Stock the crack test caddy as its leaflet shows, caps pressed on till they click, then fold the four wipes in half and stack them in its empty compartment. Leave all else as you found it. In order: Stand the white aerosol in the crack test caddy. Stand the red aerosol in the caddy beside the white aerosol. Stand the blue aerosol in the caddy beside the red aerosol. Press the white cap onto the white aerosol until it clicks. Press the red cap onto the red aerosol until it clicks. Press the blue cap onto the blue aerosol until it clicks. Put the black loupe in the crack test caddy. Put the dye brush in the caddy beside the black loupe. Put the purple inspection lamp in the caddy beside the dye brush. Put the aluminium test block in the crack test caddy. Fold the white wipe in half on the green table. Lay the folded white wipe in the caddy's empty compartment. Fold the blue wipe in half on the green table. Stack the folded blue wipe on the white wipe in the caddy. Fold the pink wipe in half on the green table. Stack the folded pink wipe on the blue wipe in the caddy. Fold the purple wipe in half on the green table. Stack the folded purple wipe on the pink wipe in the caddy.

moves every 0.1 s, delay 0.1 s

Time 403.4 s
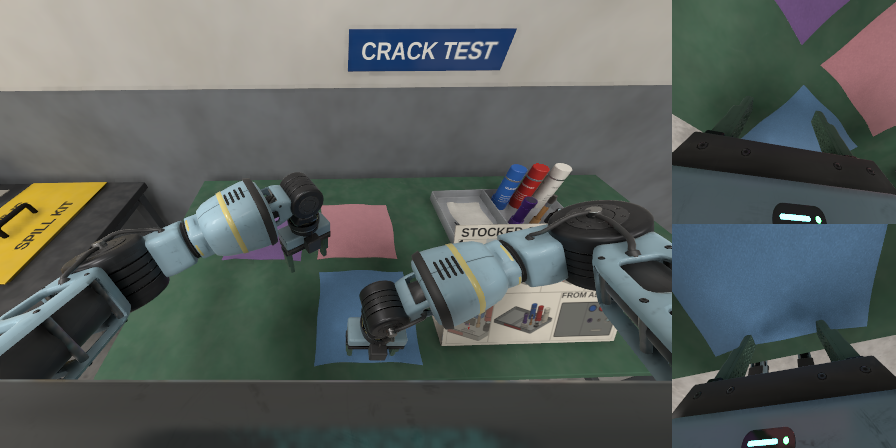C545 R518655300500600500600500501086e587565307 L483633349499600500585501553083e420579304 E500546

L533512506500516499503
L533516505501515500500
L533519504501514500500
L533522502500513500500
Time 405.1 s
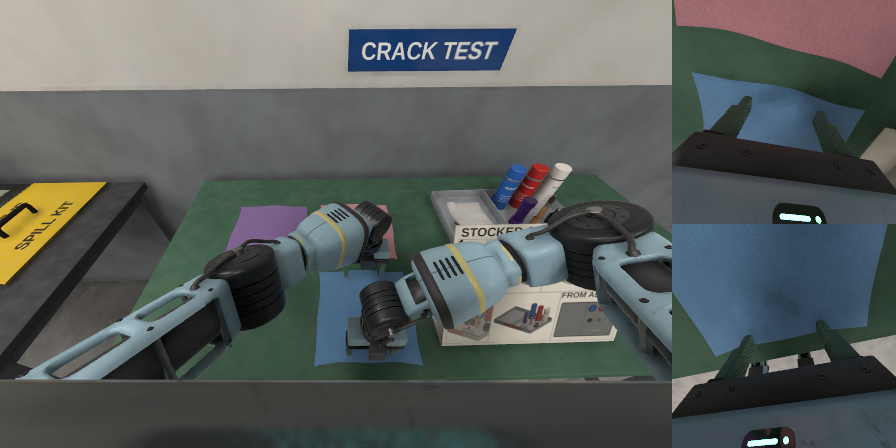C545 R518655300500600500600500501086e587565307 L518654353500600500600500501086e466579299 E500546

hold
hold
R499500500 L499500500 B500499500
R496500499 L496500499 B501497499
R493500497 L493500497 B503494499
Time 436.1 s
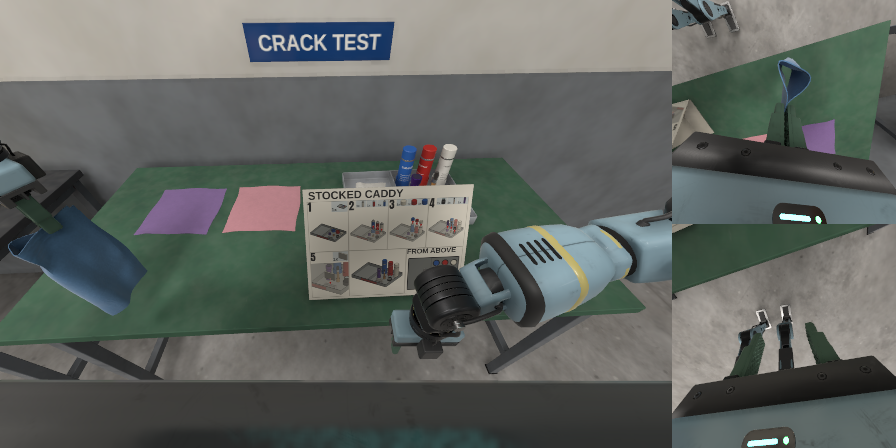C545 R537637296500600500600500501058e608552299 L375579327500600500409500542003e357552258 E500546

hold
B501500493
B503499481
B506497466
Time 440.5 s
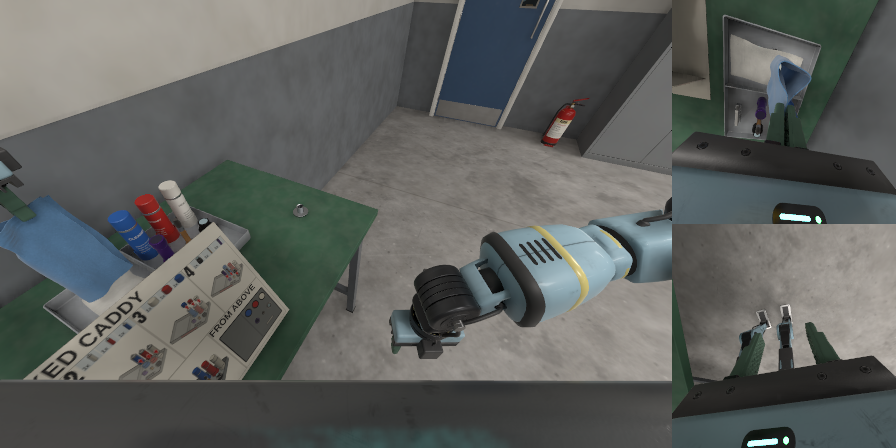C545 R537637296500600500600500501058e608552299 L353580337488599506410487542003e358553261 E500546

L460502517504501508500
L464503516503501507500
L468505515503500506500
L473506513503500505500
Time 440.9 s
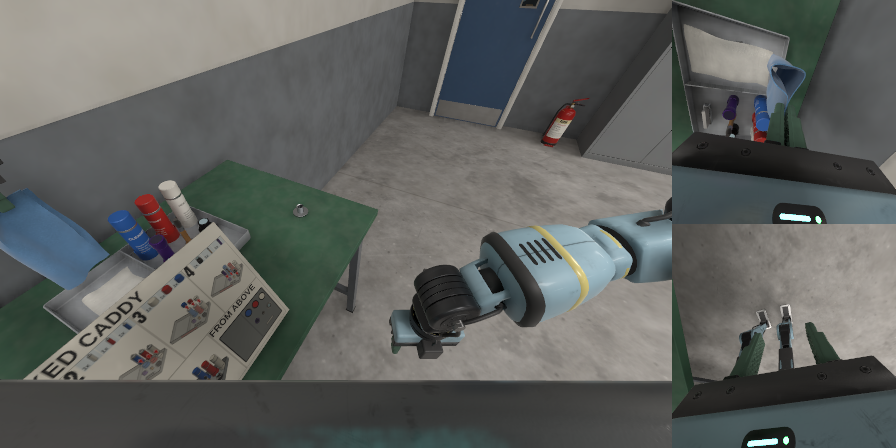C545 R537637296500600500600500501058e608552299 L336581344478597510413476542003e360552266 E500546

L475506512503500505500
L476507512502500505500
L479510511502500505500
L483513509502500504500
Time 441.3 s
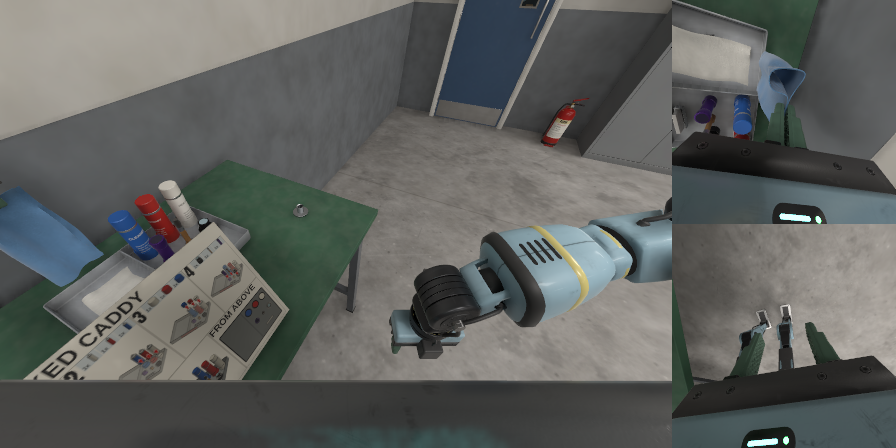C545 R537637296500600500600500501058e608552299 L325585350472595513414469541003e363552270 E500546

L489515505
L495517503
L498518501
L499518500
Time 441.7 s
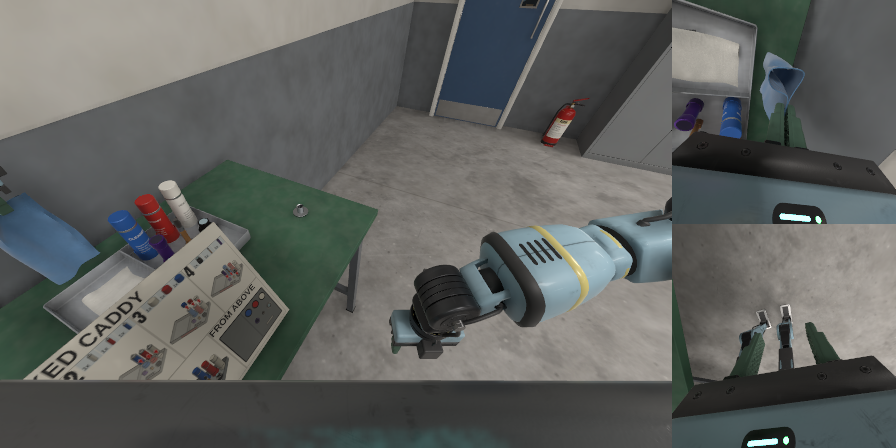C545 R537637296500600500600500501058e608552299 L321592352469594515415466540003e364554272 E500546

L499515500
L499513500
L500508500
L500503500
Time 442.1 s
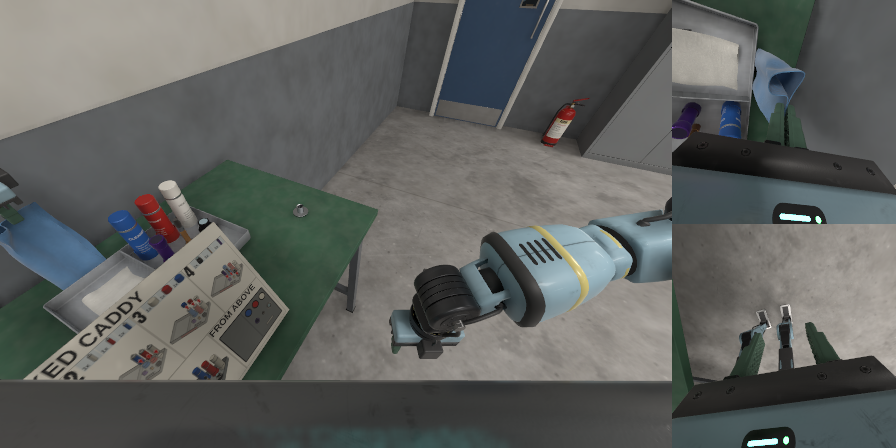C545 R537637296500600500600500501058e608552299 L321598352469594515415466540003e364557272 E500546

hold
hold
hold
hold
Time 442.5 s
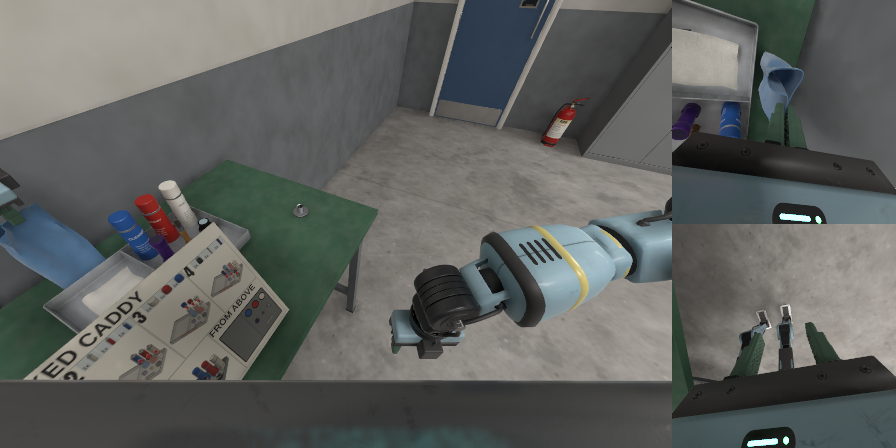C545 R537637296500600500600500501058e608552299 L321598352469594515415466540003e364557272 E500546

hold
hold
hold
hold
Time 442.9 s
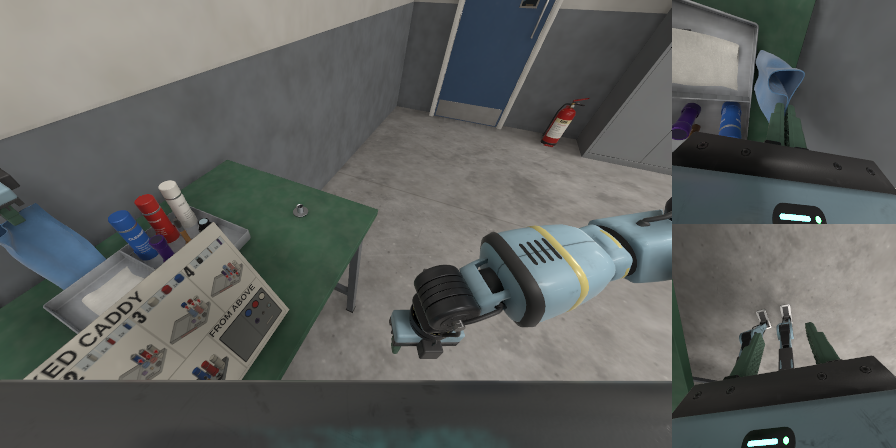C545 R537637296500600500600500501058e608552299 L321598352469594515415466540003e364557272 E500546

hold
hold
hold
hold
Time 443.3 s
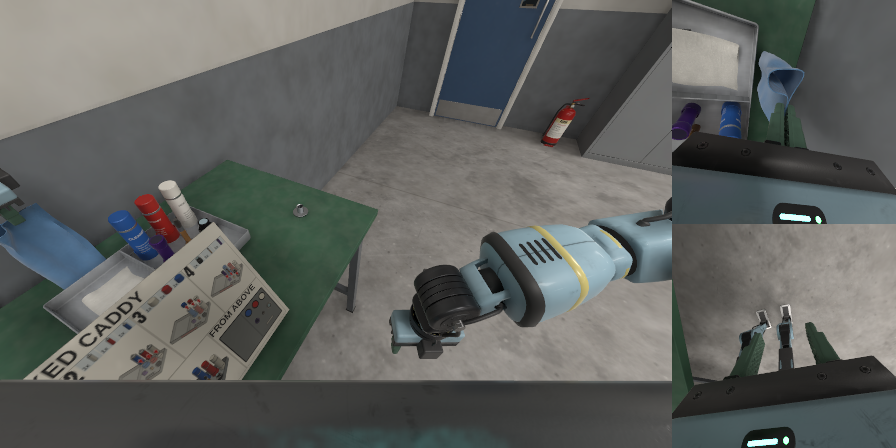C545 R537637296500600500600500501058e608552299 L321598352469594515415466540003e364557272 E500546

hold
hold
hold
hold
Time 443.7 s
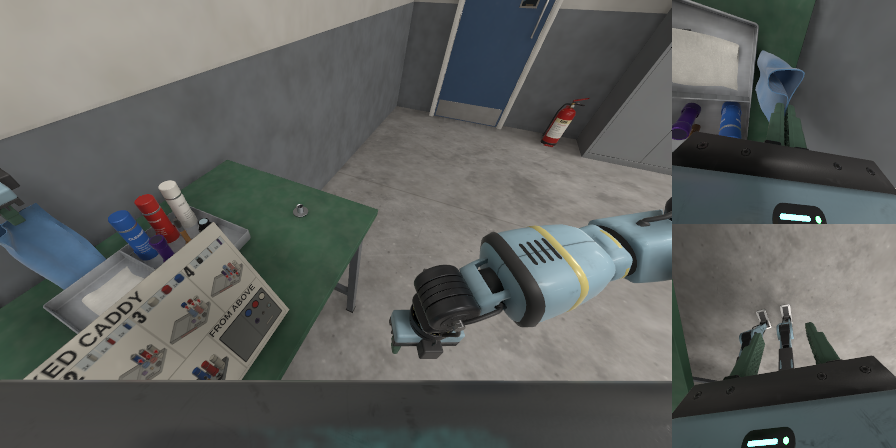C545 R537637296500600500600500501058e608552299 L321598352469594515415466540003e364557272 E500546

hold
L505504498
L511509495e494501489
L517514491499500499500
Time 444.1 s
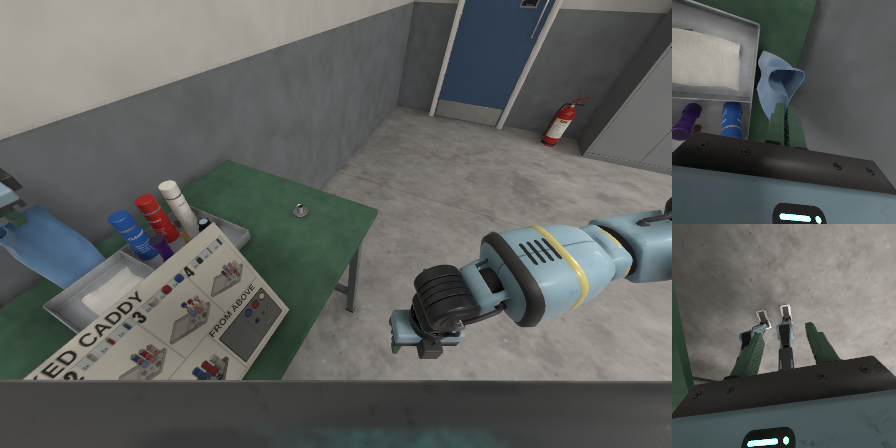C545 R537637296500600500600500501058e608552299 L322599351469594515415466540003e364558271 E500546

L521516490499500498500
L523519489499500498500
L523518489499500498500
L523517489499501498500
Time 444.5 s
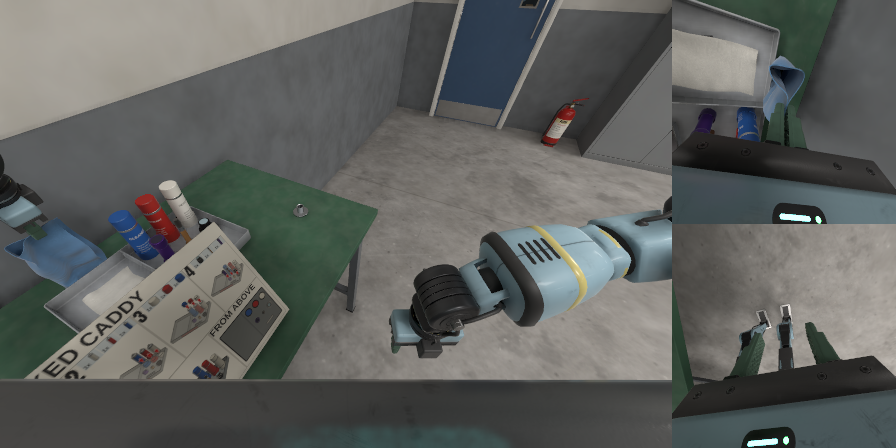C545 R537637296500600500600500501058e608552299 L330606348471595513414468541003e361559264 E500546

L523518490499500498500
L522518490499500497500
L522519489499500496500
L523519489499500496500
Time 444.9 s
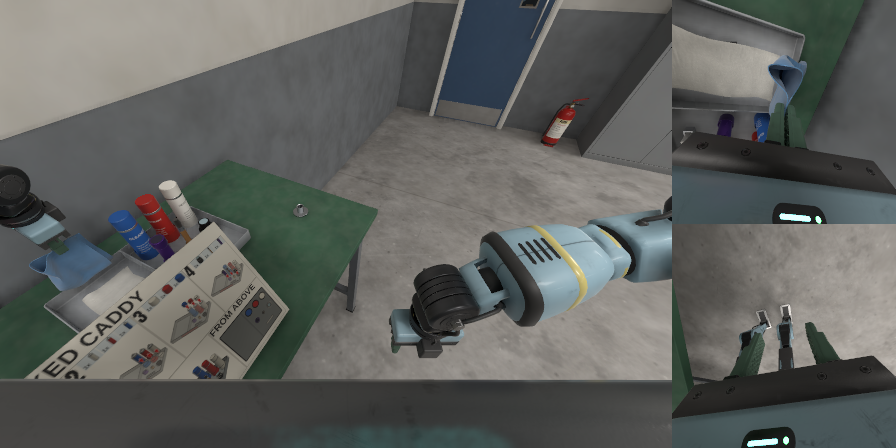C545 R537637296500600500600500501058e608552299 L341614342475596512413472541003e359561259 E500546

L523519489498500497500
L522518489498500497500
L522518489499500497500
L522519489499500497500
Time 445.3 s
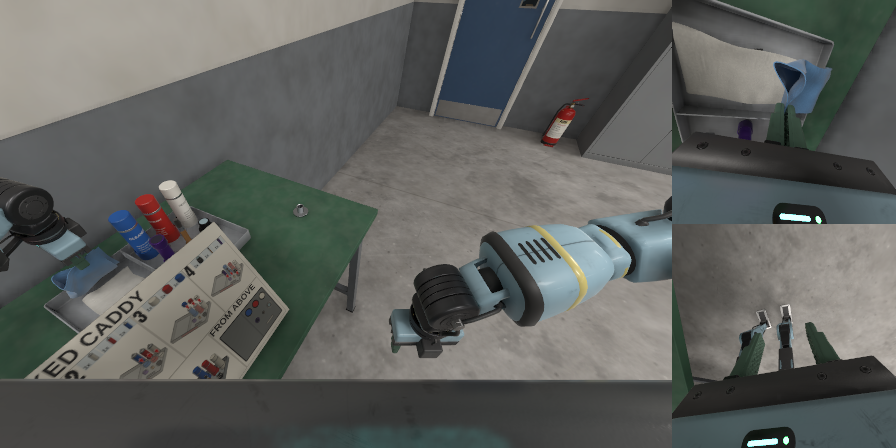C545 R537637296500600500600500501058e608552299 L351623338479597510412477542003e358562256 E500546

L522519490498500497500
L520518491498500497500
L519518491499500497500
L516517492499500497500
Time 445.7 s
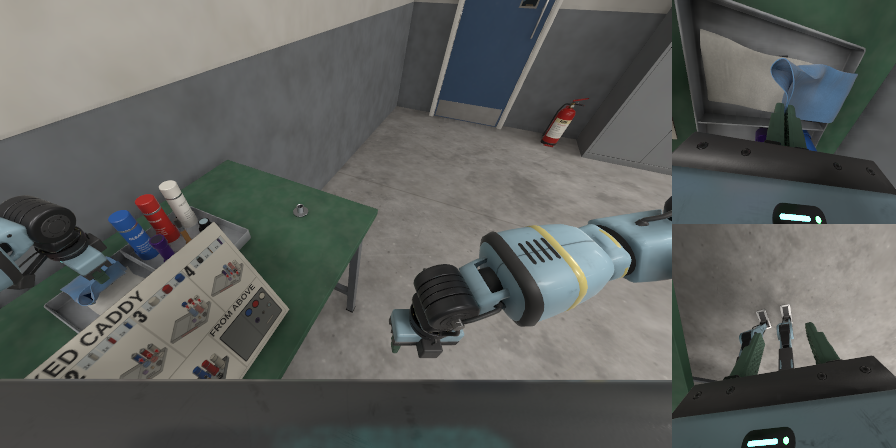C545 R537637296500600500600500501058e608552299 L360631333483598508411481542003e358564254 E500546

L515516493
L514516493499500498500
L514516494499501498500
L514516494499500498500
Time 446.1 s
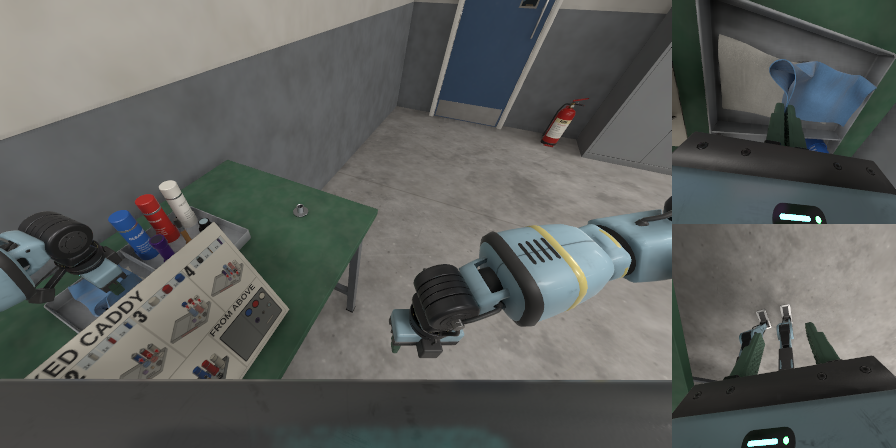C545 R537637296500600500600500501058e608552299 L367638330486599506411485542003e358566253 E500546

L514516493
L513516493500500498500
L513516493499500498500e501503501
L514516494499500498500
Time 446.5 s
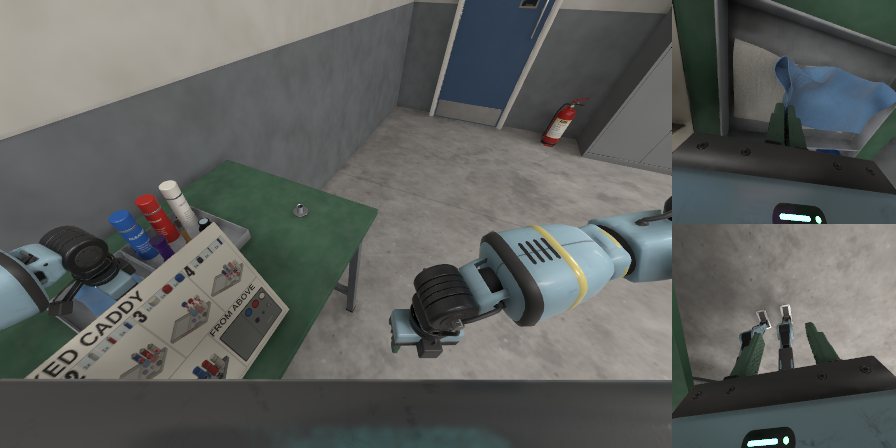C545 R537637296500600500600500501058e608552299 L372644328488599506410487542003e358569253 E500546

L514515494
L512514494499500499500
L509511496
L505507497500500499500
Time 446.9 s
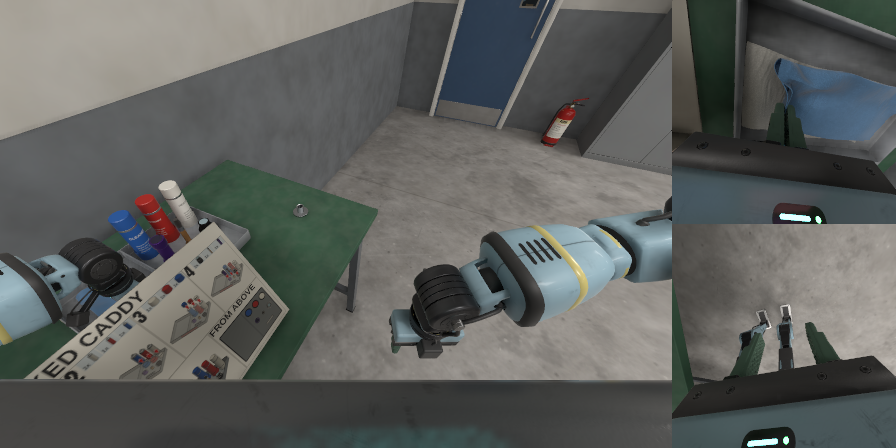C545 R537637296500600500600500501058e608552299 L378651325490599505410489543003e359571253 E500546

hold
hold
L500501500
L500501500499500500511
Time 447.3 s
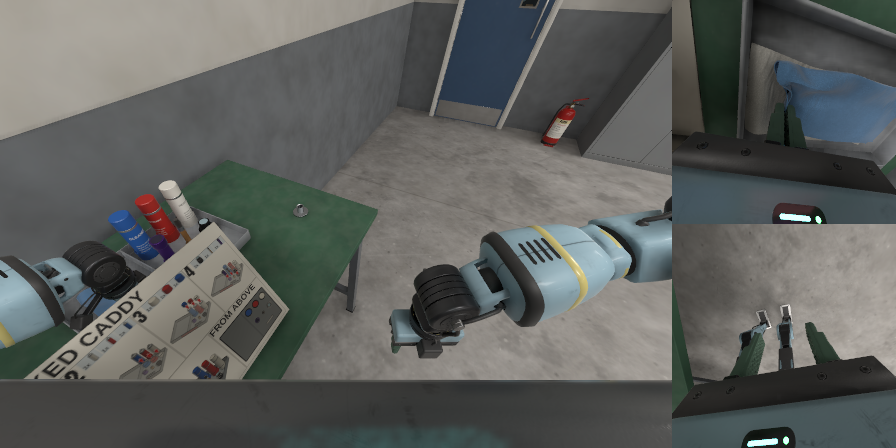C545 R537637296500600500600500501058e608552299 L379652324491599505410489543003e359571253 E500546

L501501499
L502500499500500499519
L502499499
L502498499500500500504
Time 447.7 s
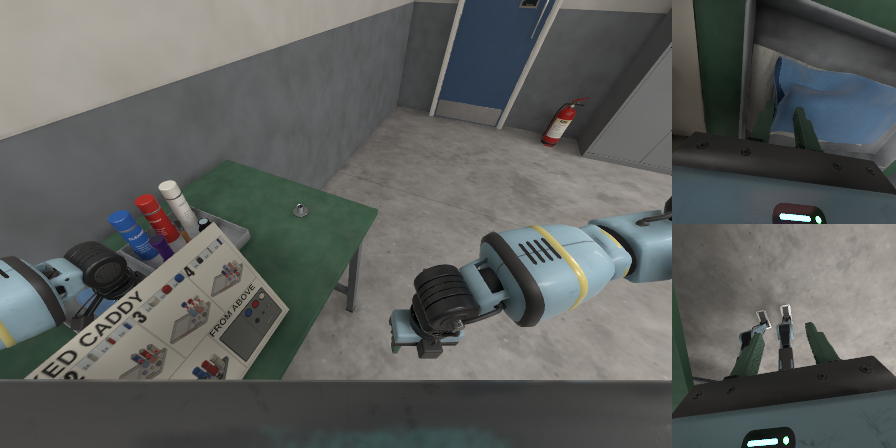C545 R537637296500600500600500501058e608552299 L380652324491600504410490543030e360572253 E500546

L503494499
L503489499500500500503
L502485499
L501482499500500499504
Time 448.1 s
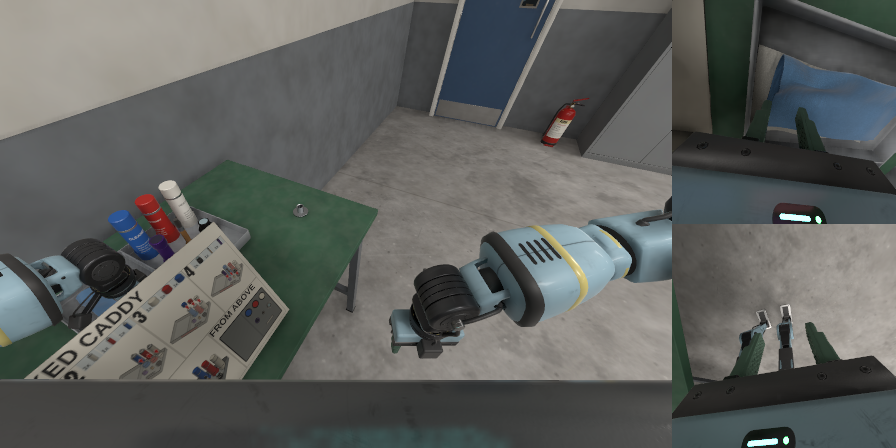C545 R537637296500600500600500501058e608552299 L381649323491600504410490543035e359570253 E500546

L500478500498500496500
L498473500496500493506
L491470496497500494500
L484470492498500496507
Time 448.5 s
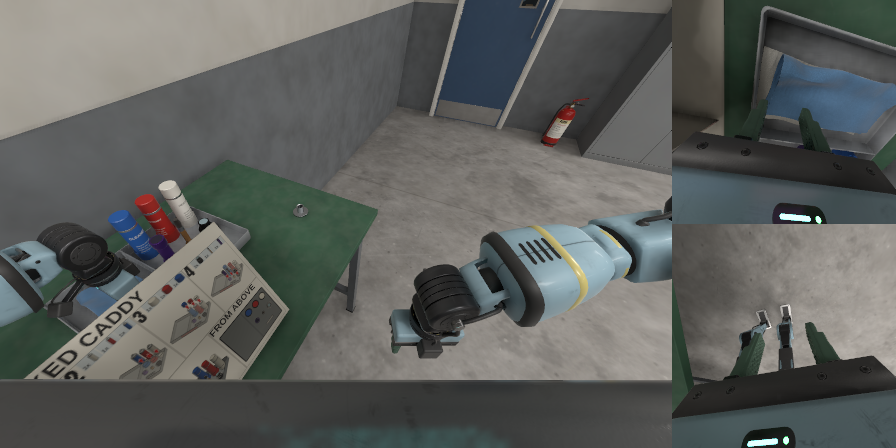C545 R537637296500600500600500501058e608552299 L380638323498600501410498543045e358566251 E500546

L478469489
L475469489500500499506
L475470488
L477473489
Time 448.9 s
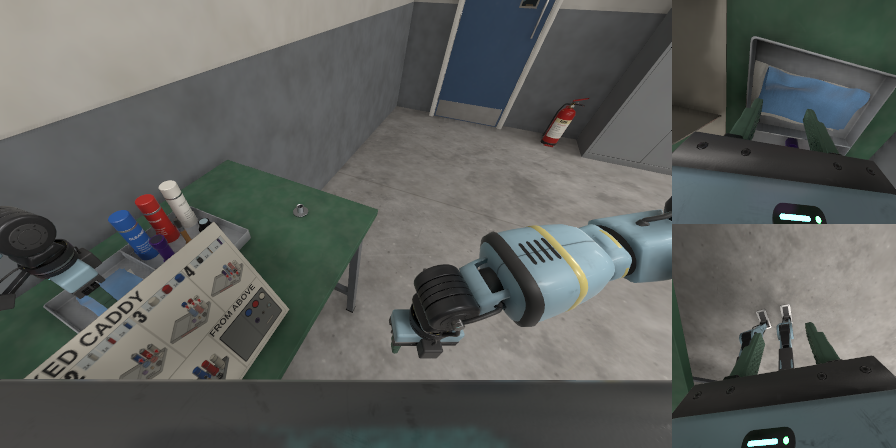C545 R537637296500600500600500501058e608552299 L371625318500600500410500543058e354557245 E500546

L482479491
L488487494
L494494498
L498498500500500500503
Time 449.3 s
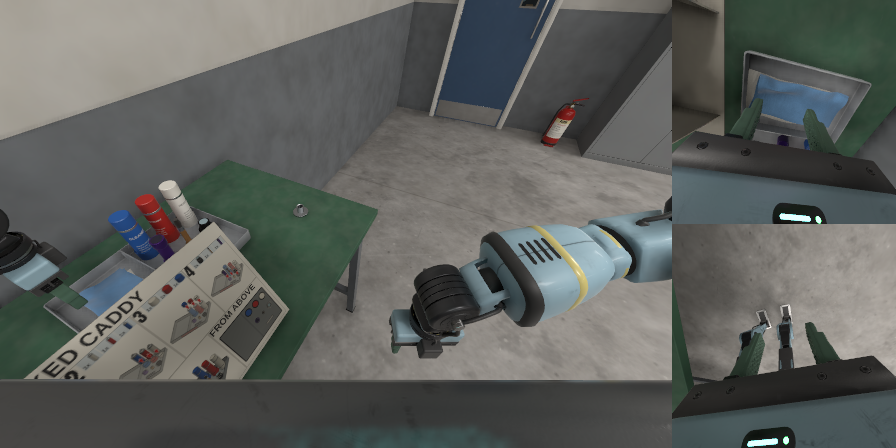C545 R537637296500600500600500501058e608552299 L364617315500600500410500543058e352549240 E500546

hold
hold
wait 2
B498501502
B494505508
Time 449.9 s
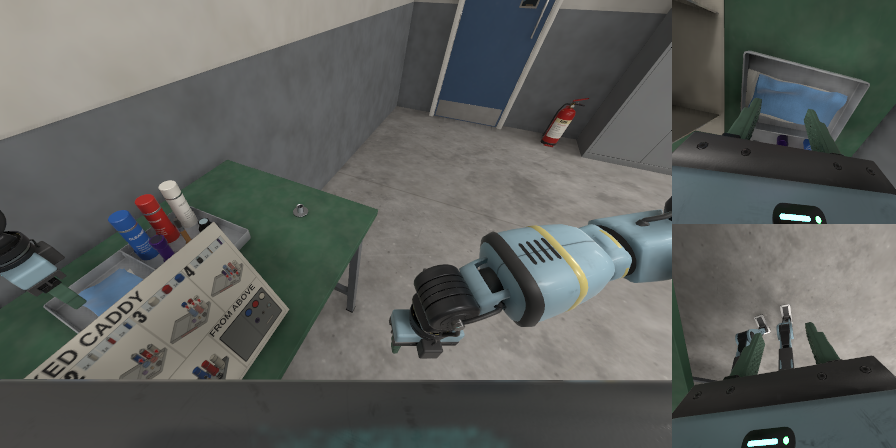C545 R537637296500600500600500501058e608552299 L364617315500600500410500543061e352549239 E500546

B487510517
L498500498500500500500 B480516526
B474521534
B468525541
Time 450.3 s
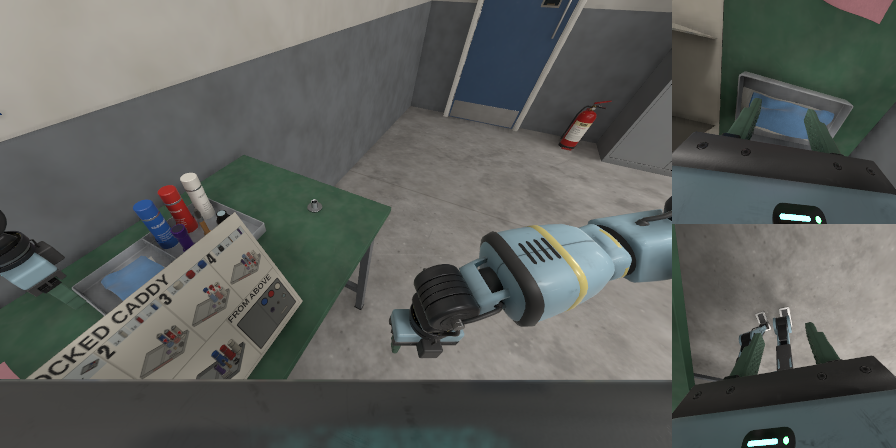C545 R537637296500600500600500502058e610552298 L363617315500600500410500543061e353549242 E500546

B463528547
B460531551
B457533555
B455534557
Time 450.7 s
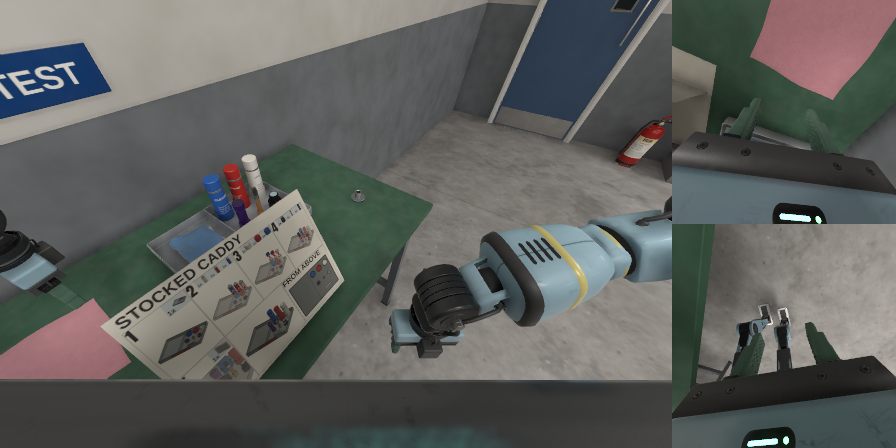C545 R537637296500600500600500501058e611552299 L364617315500600500410500543061e354549244 E500546

B455533557
B456533556
B458532554
B461529550
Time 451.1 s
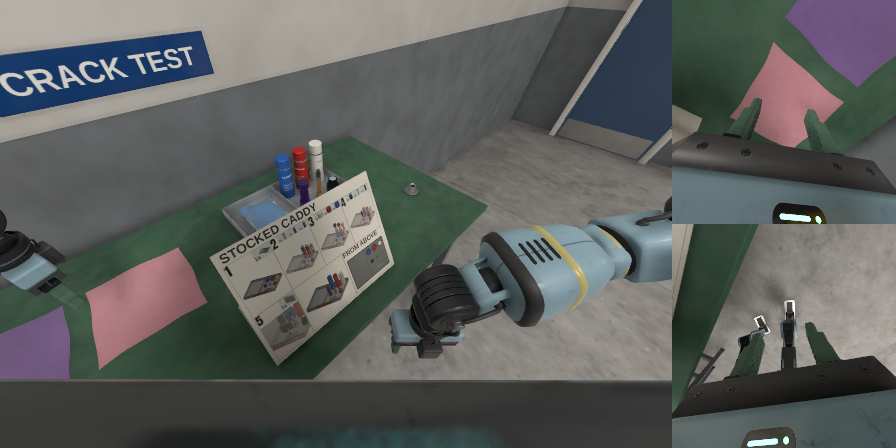C545 R537637296500600500600500501058e611552299 L364617315500600500410500543061e355549245 E500546

B465526545
B471523539
B477519531
B483514523
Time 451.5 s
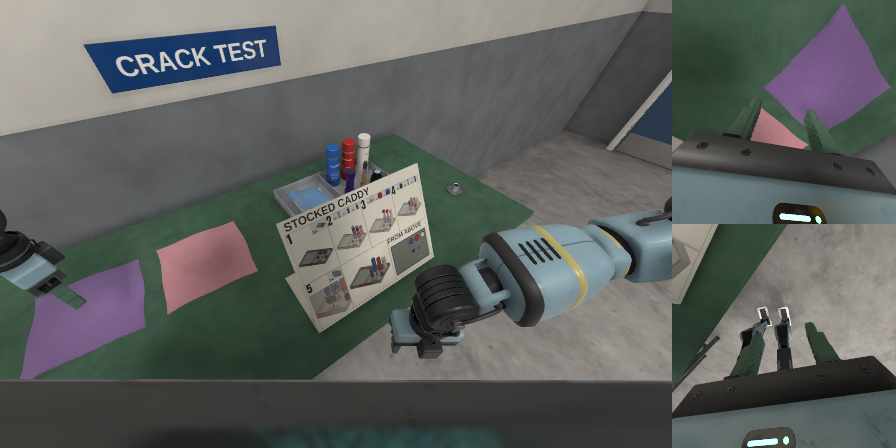C545 R537637296500600500600500501058e610552300 L364617315500600500410500543061e354549243 E500546

B489509514
B495504506
B499503503
B500505505
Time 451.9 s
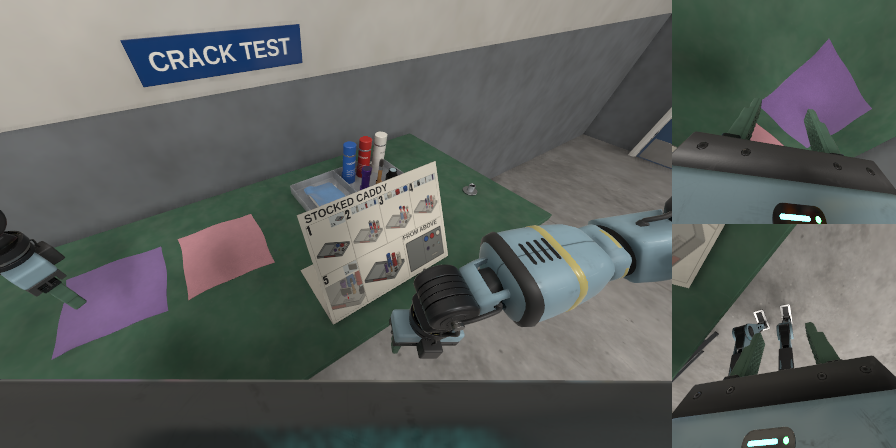C545 R537637296500600500600500501058e608552299 L364617315500600500410500543061e353549240 E500546

B499510510
B498514514
B497518518
B496522522
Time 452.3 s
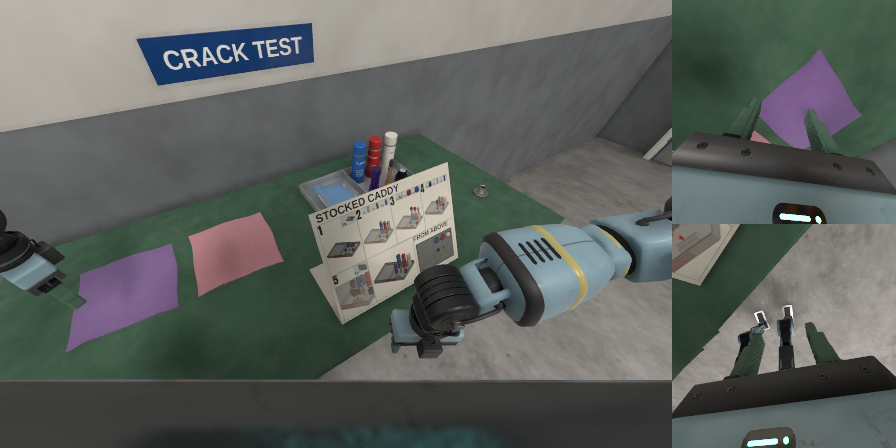C545 R537637296500600500600500501058e609552298 L364617315500600500410500543061e353549241 E500546

B496525525
B496528528
B495531530
B495533533
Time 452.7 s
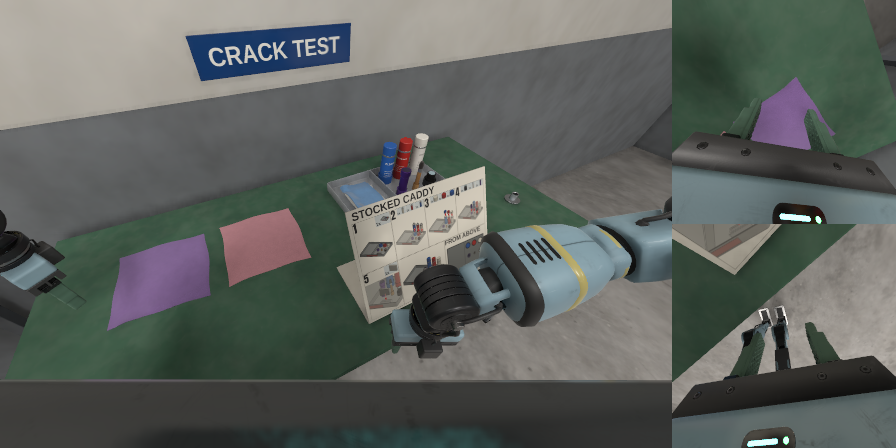C545 R537637296500600500600500501058e610552298 L364617315500600500410500543061e354549241 E500546

B495534535
B494536536
B494537537
B494538538
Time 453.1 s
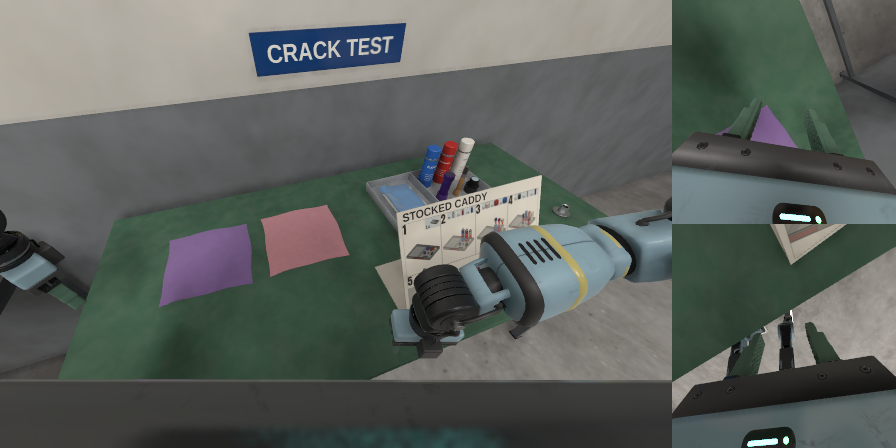C545 R537637296500600500600500501058e611552298 L364617315500600500410500543061e354549241 E500546

B494538539
B494538538
B494537537
B494536536
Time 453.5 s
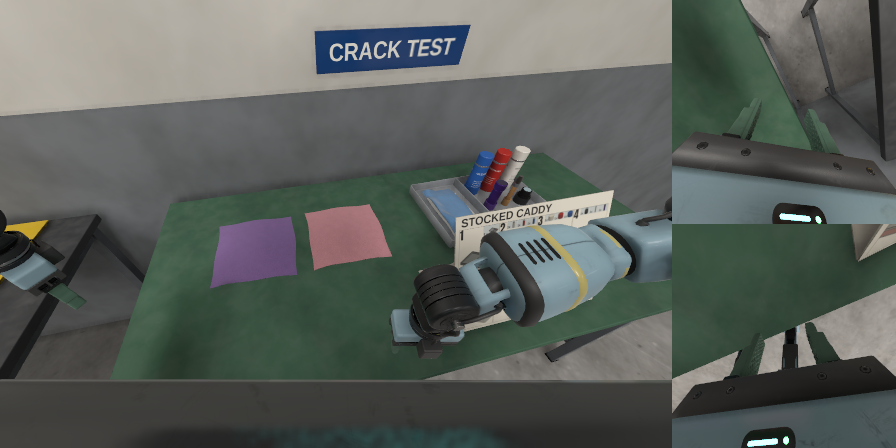C545 R537637296500600500600500501058e611552298 L364617315500600500410500543061e355549241 E500546

B494534534
B495532532
L501500500 B495530530
B496527528
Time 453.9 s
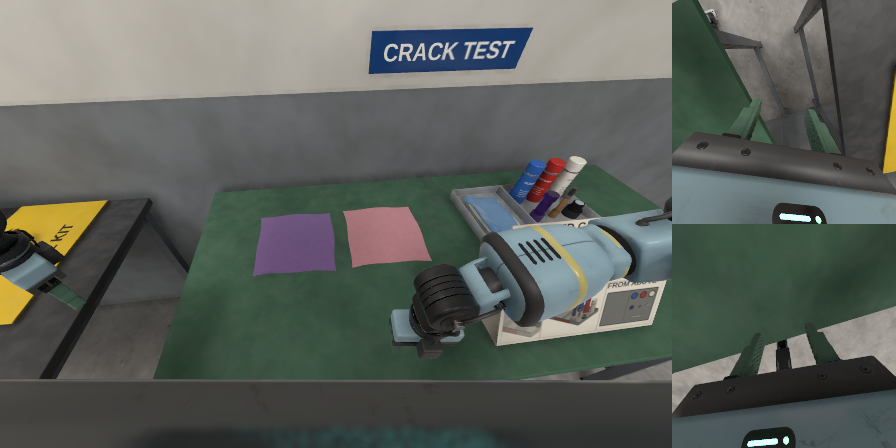C545 R537637296500600500600500501058e611552298 L364617315500600500410500543061e354549241 E500546

B497524524
B497520520
B497517517
B498513514
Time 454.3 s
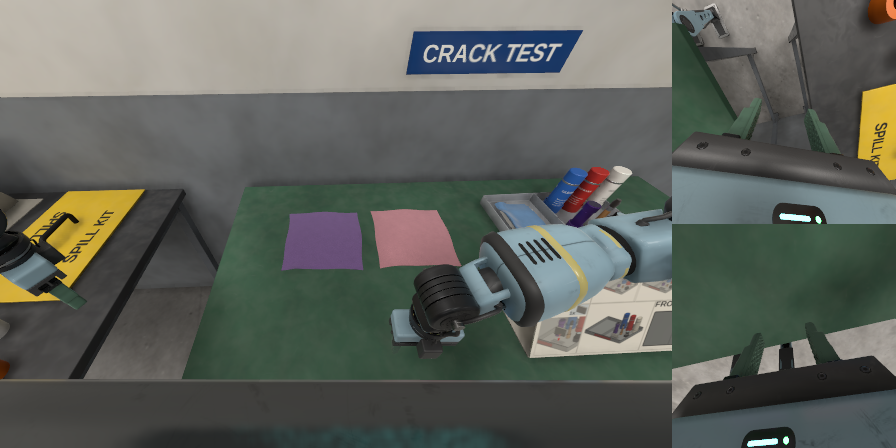C545 R537637296500600500600500501058e608552299 L364617315500600500410500543061e353549239 E500546

B499509509
B500505505
hold
hold
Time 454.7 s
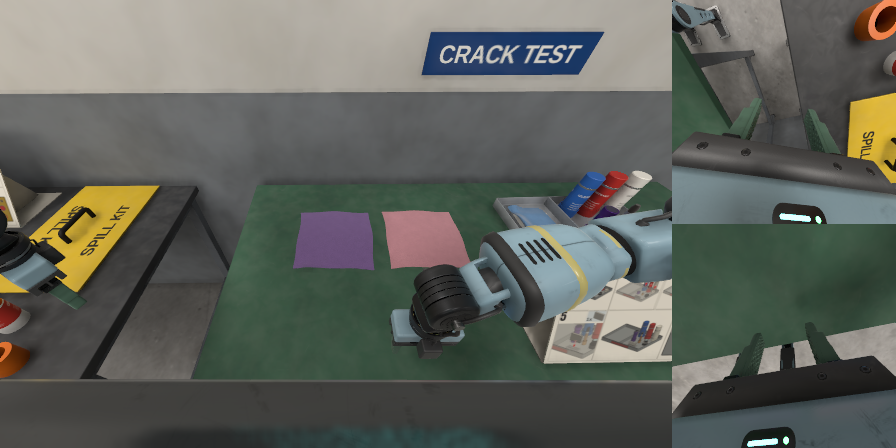C545 R537637296500600500600500501058e608552299 L364617315500600500410500543061e353549240 E500546

hold
hold
hold
R501500502500500500503 L503501501500503500500
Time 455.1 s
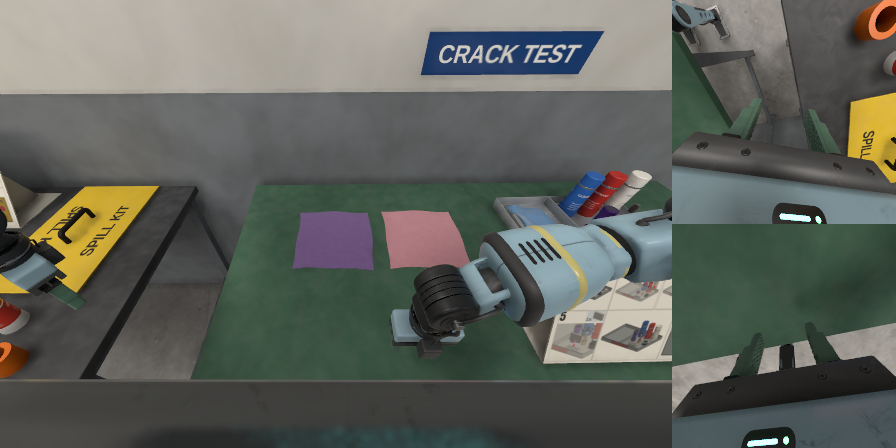C545 R537637296500600500600500501058e608552299 L364617315500600500410500543061e352549239 E500546

R503501505 L508501501500506500500
R505502508 L515502502500510500500
R507502511 L520503503500514500503
R509502514 L523504503500518500500
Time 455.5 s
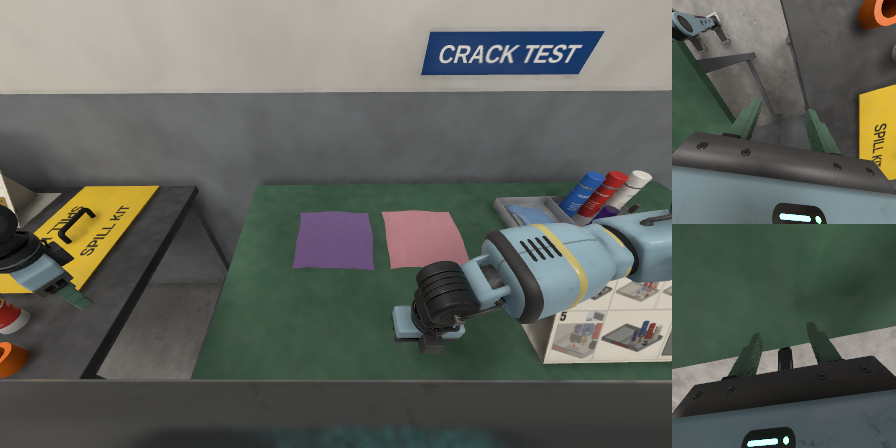C545 R538637299500600500600500501061e609551298 L368618316500600500415500553061e353550240 E500546

R510502517500500500504 L524504503500519500500
R511503519 L526505503500519500500
R511503520 L526505504500519500500
R512503520 L526505504499520500500
